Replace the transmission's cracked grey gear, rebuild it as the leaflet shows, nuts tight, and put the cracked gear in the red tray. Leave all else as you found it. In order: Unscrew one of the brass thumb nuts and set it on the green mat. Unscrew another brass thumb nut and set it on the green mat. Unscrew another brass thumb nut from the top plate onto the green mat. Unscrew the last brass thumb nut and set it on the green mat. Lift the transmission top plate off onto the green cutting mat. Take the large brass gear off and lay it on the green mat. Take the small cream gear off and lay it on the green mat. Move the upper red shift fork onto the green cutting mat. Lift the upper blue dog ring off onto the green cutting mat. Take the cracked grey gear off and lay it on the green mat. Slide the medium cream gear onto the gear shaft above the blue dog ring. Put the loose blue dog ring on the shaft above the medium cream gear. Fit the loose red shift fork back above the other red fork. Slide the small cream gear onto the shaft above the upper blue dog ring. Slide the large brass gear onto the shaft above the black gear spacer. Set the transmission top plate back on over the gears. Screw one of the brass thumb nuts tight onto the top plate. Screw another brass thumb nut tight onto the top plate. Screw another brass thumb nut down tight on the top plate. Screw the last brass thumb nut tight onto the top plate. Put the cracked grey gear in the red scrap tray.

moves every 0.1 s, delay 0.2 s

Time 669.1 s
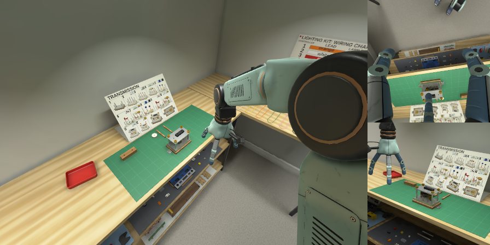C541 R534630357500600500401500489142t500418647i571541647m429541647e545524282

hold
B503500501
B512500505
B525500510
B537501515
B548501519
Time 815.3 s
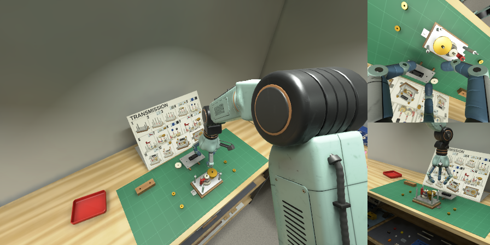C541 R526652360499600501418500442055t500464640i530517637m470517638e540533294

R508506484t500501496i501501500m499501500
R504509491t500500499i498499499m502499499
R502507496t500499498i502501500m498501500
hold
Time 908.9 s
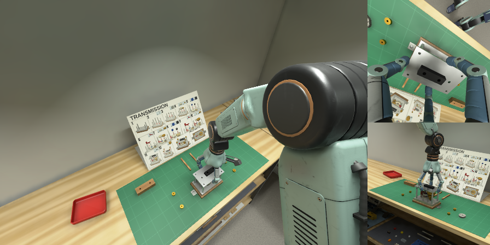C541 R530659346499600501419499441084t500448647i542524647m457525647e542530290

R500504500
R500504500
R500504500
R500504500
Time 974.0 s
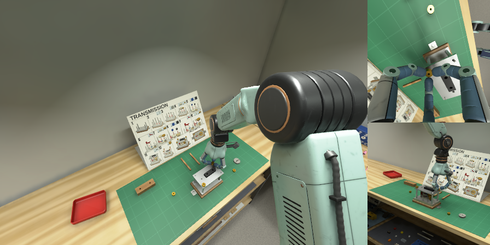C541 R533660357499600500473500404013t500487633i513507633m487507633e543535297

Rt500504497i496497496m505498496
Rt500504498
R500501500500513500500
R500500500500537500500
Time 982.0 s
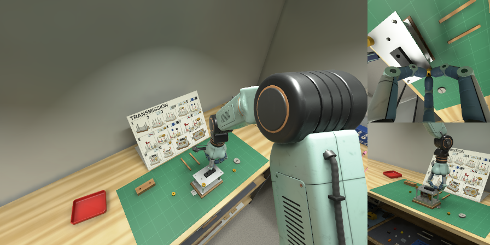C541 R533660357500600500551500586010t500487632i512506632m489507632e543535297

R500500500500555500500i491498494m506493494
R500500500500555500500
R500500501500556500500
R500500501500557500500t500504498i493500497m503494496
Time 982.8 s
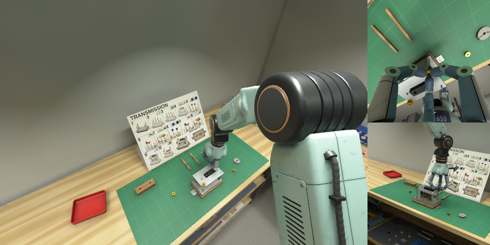C541 R533660357499600501587501450010t500487632i512506632m489507632e543535297

R500501500500522500500t500506496i492498495m506493494
hold
hold
R500500500
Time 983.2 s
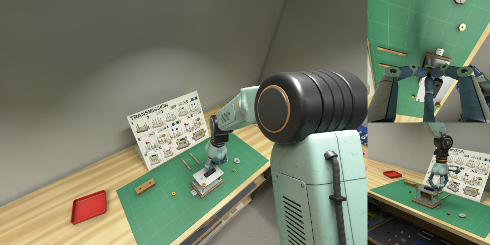C541 R533660357499600501534501406010t500487632i511506632m489507632e543535297

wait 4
Rt500503498i496499497m503496497
Rt500499500i499500500m501500500
Rt500498500i502501500m498501500
Rt500496500i504502500m496502500
Rt500496500i503502500
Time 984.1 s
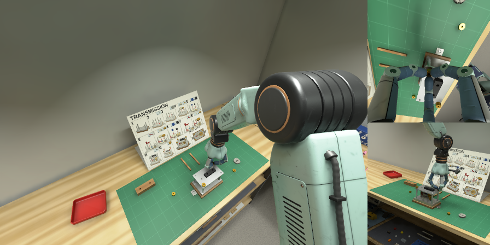C541 R533660357499600501534501406010t500487632i512506632m489507632e543535297

hold
Ri501501500
hold
hold
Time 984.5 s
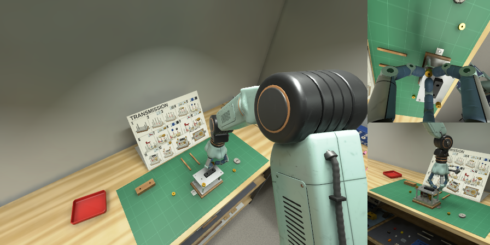C541 R533660357499600501534501406019t500483632i515508632m485509632e543535297

hold
R499494499
R497489498500497500500
R493491496500481500500
R488494493500463500500
R482497489500452501500
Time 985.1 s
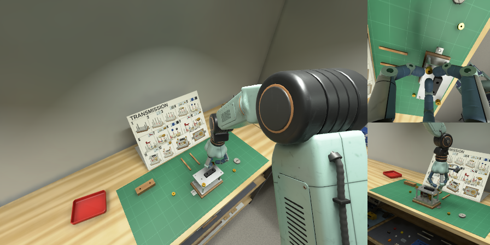C541 R533658357499600501536501407019t500483632i515509632m485509632e543534295

R476498486500446501500
R471499483500445500500
R467499481500445500500
R465499479500444500500
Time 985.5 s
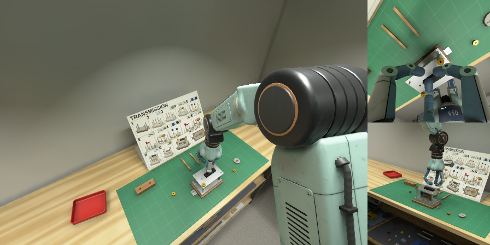C541 R525656352498600501586502449019t500483632i515509632m485509632e540532292

R465499479500443501500
R468501480500444501500
R470504483500444500500
R471510483500444500500
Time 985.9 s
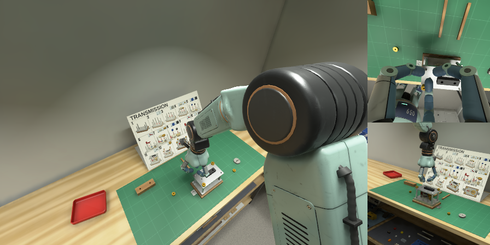C541 R510656343499600500595501531019t500483632i515509632m485509632e534530288

R471516483500444500500
R472521483500444500500
R474524485500445500500
R480525488500448500500
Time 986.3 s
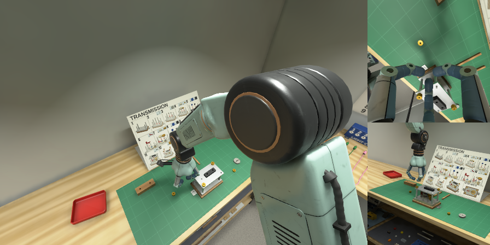C541 R497660336500600500539500592019t500483632i515509632m485509632e527531288

R485524491500455501500
R492521495500474501500
R496517498500491500500
R499509499
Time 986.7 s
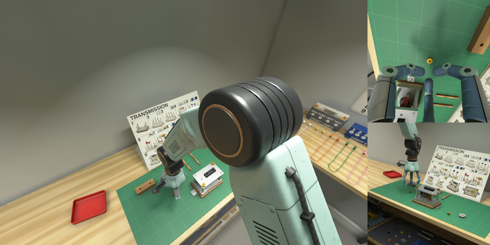C541 R488670330500600500465500594019t500483632i515509632m485509632e520537291

hold
hold
hold
R500508502
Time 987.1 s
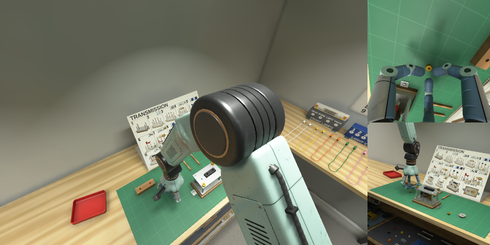C541 R487675329500600500457500591019t500483632i515509632m485509632e518539293

R500516502
R501518501
R501515501
R500509500
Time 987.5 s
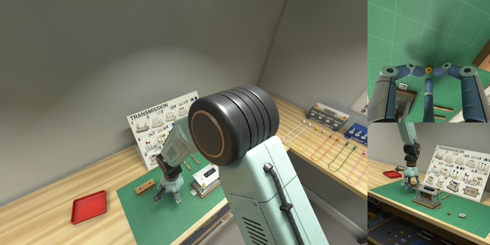C541 R487678330500600500458500591019t500483632i515509632m485509632e517542295

hold
hold
Rt500505500i496498500m504498500
hold
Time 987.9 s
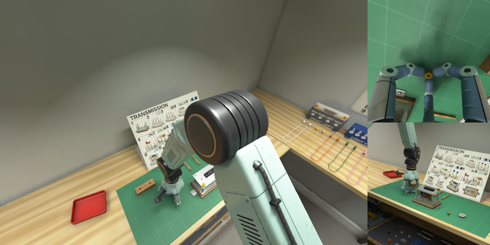C541 R487682330500600500458500591019t500483632i515509632m485509632e515544297

Rt500505500i496498500m504497500
Rt500499500i499500500m500499500
Rt500501499i497498498m503498498
Rt500504497i494497496m506497496
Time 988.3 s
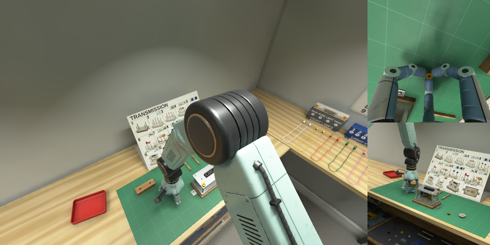C541 R487682330500600500458500591012t500487633i513507633m488507633e516544297

Rt500505497i493496495m507496495
hold
hold
R500493500m506497496
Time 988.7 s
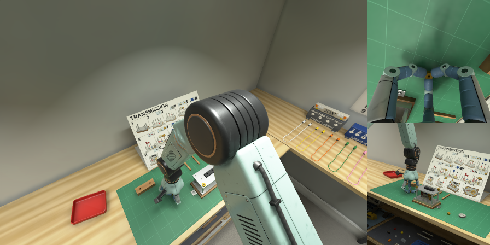C541 R487682330500600500458500591011t500487632i512507632m488507632e515544297

R500486500500496500500t500504497
R500479500500478500500
R501475500500458500500
R503474502500448500500
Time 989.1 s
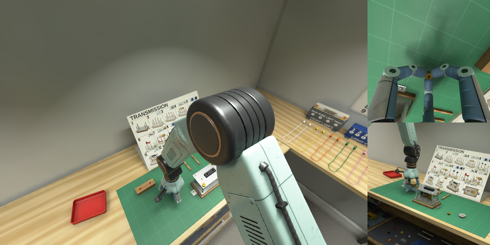C541 R488678330500600500452500587011t500487632i512507632m488507632e516542295

R506475503500445500500
R511476505500442500500
R516477508500443500500
R522477511500444500500
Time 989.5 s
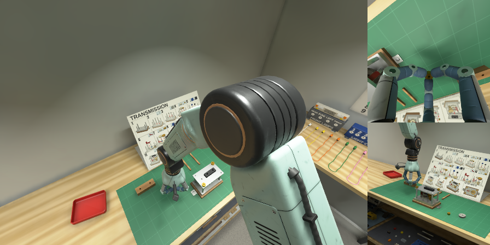C541 R489667331499600501404499527011t500487631i512507632m488507632e521535290

R527477513500442499500
R528482513500443499500
R528486513500442499500
R525493512500442499500
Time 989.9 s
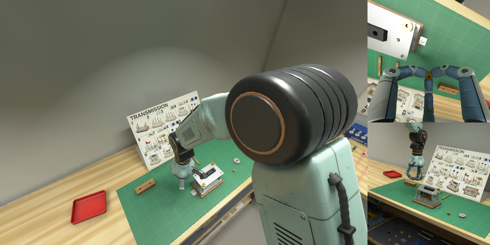C541 R499657336499600501416499446011t500487631i512507632m488507632e528530286

R522499511501442499500
R517504509501444500500
R511507506501450500500
R506509503501469499500
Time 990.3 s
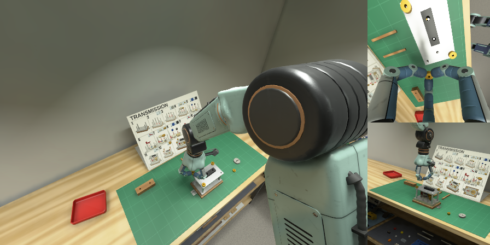C541 R509655340499600501477500403011t500487631i512507632m488507632e534528286

R502509500500490499500
R500506500
hold
hold
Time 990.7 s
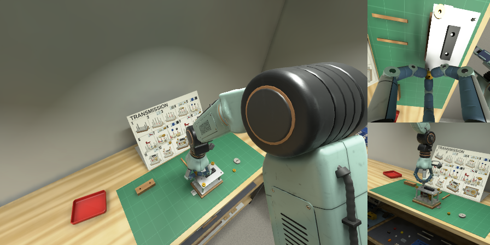C541 R512658342500600501524501403011t500487631i512507632m488507632e534530289

hold
R500501500
hold
R499502500
R499502500
R500503500
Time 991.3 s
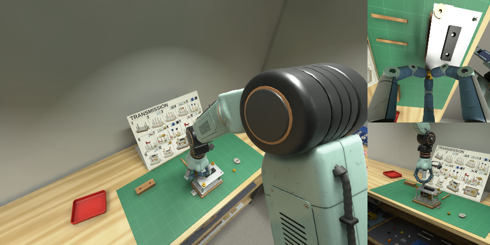C541 R512659342500600501524501403011t500487631i512507632m488507632e534530289

R500503500
R500503500
R500502500
R500502500
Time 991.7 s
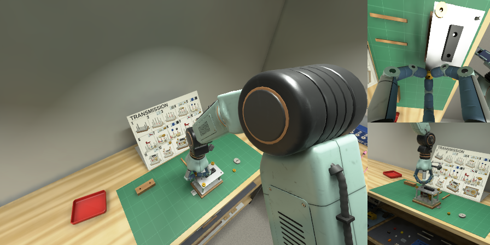C541 R512660342500600501524501403011t500487631i512507632m488507632e534531290

R500503500
hold
hold
hold
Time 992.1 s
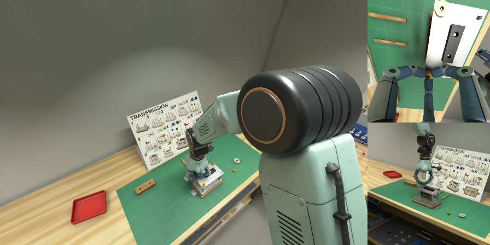C541 R512662342500600501524501403011t500487632i512507632m488507632e533532291

R500501500500524500500
R500501500500549500500i494496496m507497496
R500500500500558500500
R500500500500559500500
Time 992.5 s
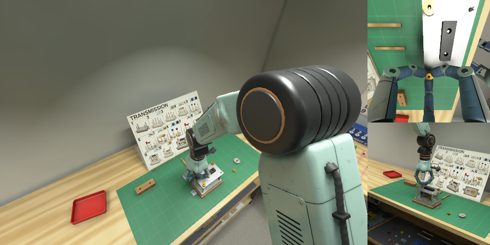C541 R512662342500600501499501400010t500487631i512506632m489507632e533532291

R500501500500560500500i493498496
R500501500500560500500
R500500500500560500500
R500500500500559500500
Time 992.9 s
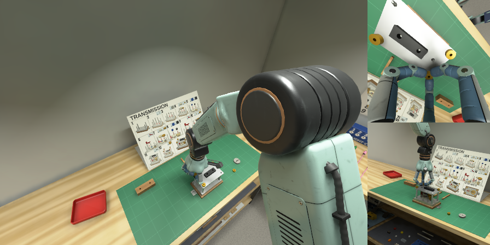C541 R512662342500600501421500439010t500487631i512505631m489508631e533532291

R500501500500560500500i492498496m505495496
R500501499500560501500
R499500500500559501500
R500501500500559500500
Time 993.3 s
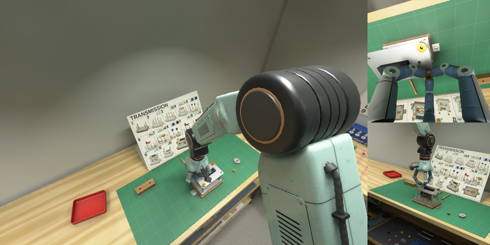C541 R512662342500600501403500523010t500487631i512505632m489507631e533532291

R500501500500560500500
R500500500500560501500
R500500500500560501500
R500501500500560500500i492499496m506495496
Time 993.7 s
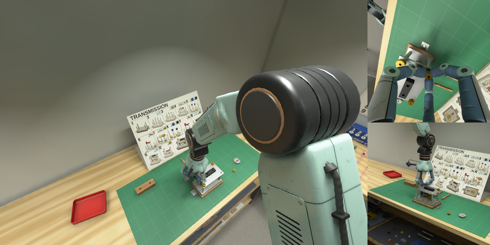C541 R512662342500600501457499590010t500487631i512505631m489507632e533532291

R500501500500559500500
R500500500500560501500
R500501500500560501500
R501502500500559501500m503491495
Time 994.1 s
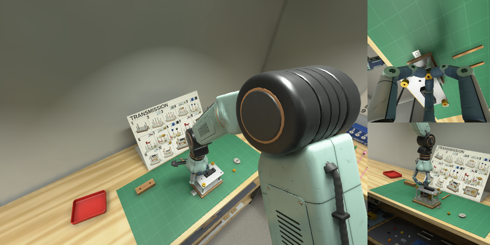C541 R512662342500600501544499590010t500487632i512505632m490509632e533532291

R500500500500560501500
R500500499500560500500
R500501499500560500500
R500501499500560500500t500503499i495499497m505496497
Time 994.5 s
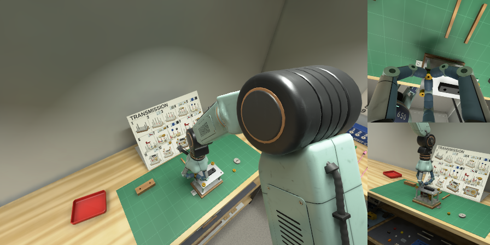C541 R512662342499600501594501533010t500487631i511506631m488506632e534532291

R500500499500561500500t500501499i498500499m502499499
R500500500500551500500t500499500i501501500m499501500
R499501500500509500500t500497500i502502500m497501500
R499501500500465500500
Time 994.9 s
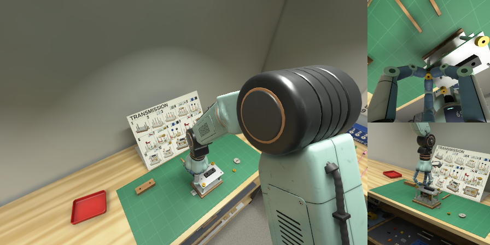C541 R512662342499600501578501438011t500486632i512506632m488507632e534532291

R500500500500444500500i501501500
R500500500500440500500
R500499500500439500500
R500499500500440500500
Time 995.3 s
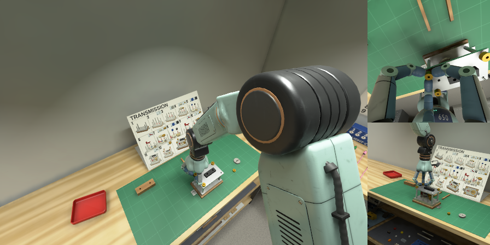C541 R512662342499600501598501482016t500483632i513507632m485508632e534532291

R500499500500441500500i501500500
R500499500500440500500i501501500
R500498500500440500500t500499501i501501501m500501501
R500498500500441500500
